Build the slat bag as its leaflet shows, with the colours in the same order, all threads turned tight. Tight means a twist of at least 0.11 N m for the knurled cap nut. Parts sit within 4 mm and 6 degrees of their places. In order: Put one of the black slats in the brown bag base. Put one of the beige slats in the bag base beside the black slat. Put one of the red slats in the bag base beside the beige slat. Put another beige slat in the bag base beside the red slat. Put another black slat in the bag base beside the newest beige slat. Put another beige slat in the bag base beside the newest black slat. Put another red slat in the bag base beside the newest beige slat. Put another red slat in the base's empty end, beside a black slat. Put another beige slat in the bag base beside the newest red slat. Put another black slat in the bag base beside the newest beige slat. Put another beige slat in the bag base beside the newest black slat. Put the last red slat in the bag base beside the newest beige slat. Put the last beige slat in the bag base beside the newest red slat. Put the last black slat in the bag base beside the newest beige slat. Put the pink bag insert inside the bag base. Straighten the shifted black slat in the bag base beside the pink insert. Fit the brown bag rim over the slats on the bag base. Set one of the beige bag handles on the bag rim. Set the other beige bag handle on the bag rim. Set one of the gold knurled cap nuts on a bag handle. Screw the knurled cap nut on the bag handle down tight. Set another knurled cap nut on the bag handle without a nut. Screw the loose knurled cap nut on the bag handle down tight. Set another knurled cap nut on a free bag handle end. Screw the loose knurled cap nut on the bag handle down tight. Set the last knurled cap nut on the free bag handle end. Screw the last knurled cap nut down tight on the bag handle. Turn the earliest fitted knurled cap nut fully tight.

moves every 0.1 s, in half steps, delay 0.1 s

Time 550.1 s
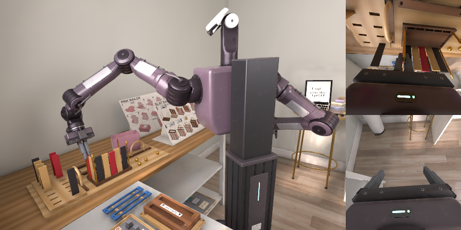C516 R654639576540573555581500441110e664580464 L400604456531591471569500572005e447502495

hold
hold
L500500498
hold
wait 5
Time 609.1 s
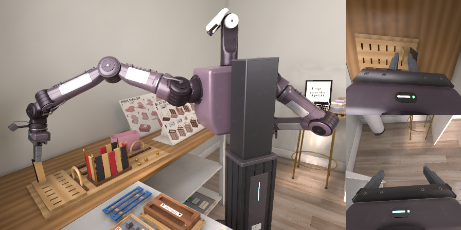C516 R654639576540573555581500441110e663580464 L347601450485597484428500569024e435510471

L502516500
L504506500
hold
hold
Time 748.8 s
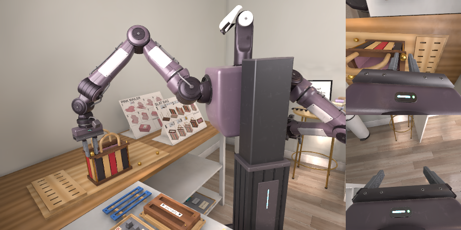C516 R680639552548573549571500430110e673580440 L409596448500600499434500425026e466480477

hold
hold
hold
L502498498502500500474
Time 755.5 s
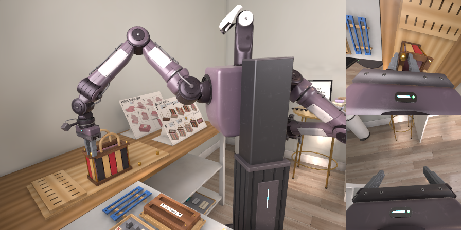C516 R680639552548573549571500430110e673580440 L409596448500600500414500552026e466481478

L502498498500386500500e500500502
L502500500500388500500e499504504
L502498498500386500500
L502498498500386500500e505486475
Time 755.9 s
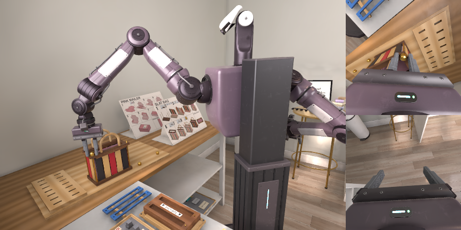C516 R680639551548573549571500430110e673580440 L409596448500600500405500469026e466482478

L504498497500394500500
L502498500500434500500
hold
hold
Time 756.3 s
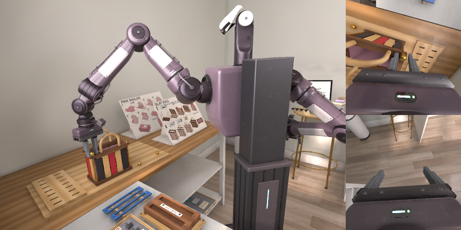C516 R680639551548573549571500430110e673580440 L409596448500600500448500414026e467479473

L502498498500500500500
hold
L502498498500500500486
hold
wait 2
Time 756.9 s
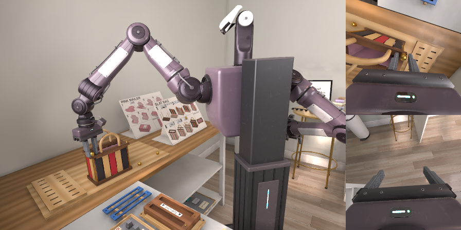C516 R680639551548573549571500430110e673580440 L409596448500600500450500414026e467479473

hold
hold
L502498498500508500500
L502500498500548500494
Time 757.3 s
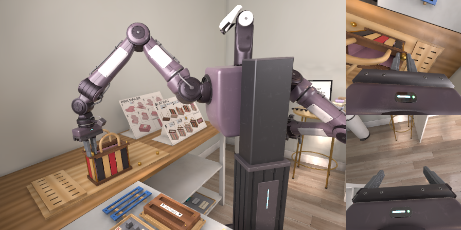C516 R680639551548573549571500430110e673580440 L409596448500600500450500414017e467479473

L502500498500590500500
L502500498500608500500
L502500498500612500500
L502500498500612500500
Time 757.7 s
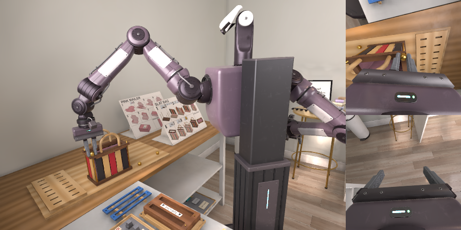C516 R680639552548573549571500430110e673580440 L409596448500600500411500454017e465482479

L502500498500612500500
L502500498500612500500
L502500498500612500500
L502500498500612500500
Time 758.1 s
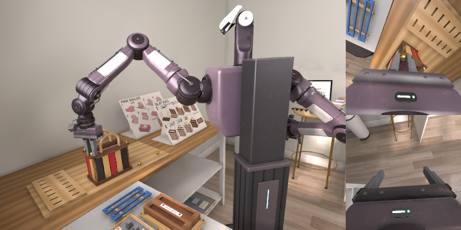C516 R680639552548573549571500430110e673580440 L409596448500600500407500536017e463487486

L502500498500612500500
L502500498500612500500
L502500498500612500500
L502500498500614500500
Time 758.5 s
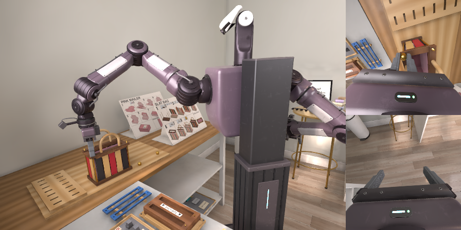C516 R680639552548573549571500430110e673580440 L409596448500600500466500594017e461494492

L502500498500614500500
L502500498500612500500
L502500498500612500500e494524513
L502500498500612500500e499506504
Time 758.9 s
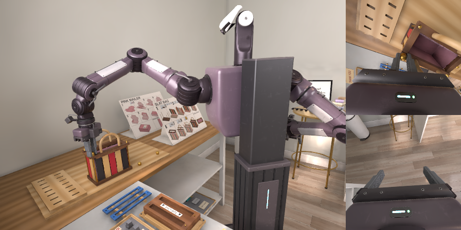C516 R680639551548573549571500430110e673580440 L409596448500600500539500592017e459501497

L502498498500614500500e500500500
L502498500500614500500e502498500
L502498500500612500500e500502500
L502498500502614500500e500498498
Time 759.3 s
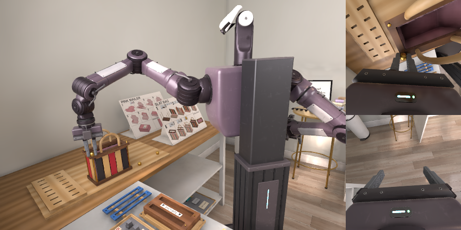C516 R680639551548573549571500430110e673580440 L409596448500600499598500521018e459502497

L502500498500614500500e499496496
L502500498500614500500e500500500
L502498500500604500490e498506502
L502498498500566500500
